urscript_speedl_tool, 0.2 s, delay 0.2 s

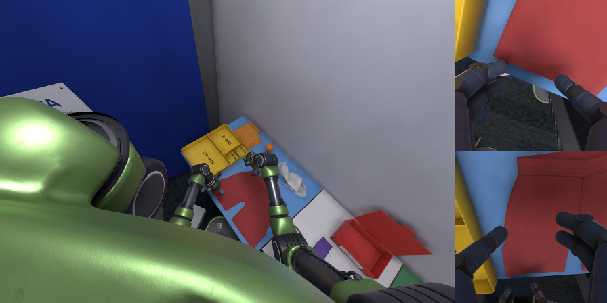R 136 842 363, 0 100 0, 59 0 -80, 52, tips 0 -35 145, 12 35 147, -12 35 147. L -77 926 263, 0 100 6, 83 3 -56, 52, tips 0 35 145, 12 -34 146, -12 -34 146. Base. Camera 1002, 0 87 50, 100 0 0

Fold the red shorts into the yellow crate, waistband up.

speedl(in_tool([0.003, -0.003, 0.002, -0.01, -0.01, 0.00]), a=5) # right
rq_move(148) # right
set_thumb([0.000, 0.000, 0.000]) # right
set_index([0.000, 0.000, 0.000]) # right
set_middle([0.000, 0.000, 0.000]) # right
speedl(in_tool([0.003, -0.001, 0.002, 0.00, 0.00, 0.00]), a=5) # left
rq_move(149) # left
set_thumb([0.000, 0.000, 0.000]) # left
set_index([0.000, 0.000, 0.000]) # left
set_middle([0.000, 0.000, 0.000]) # left
set_base([0.003, 0.000, 0.00])
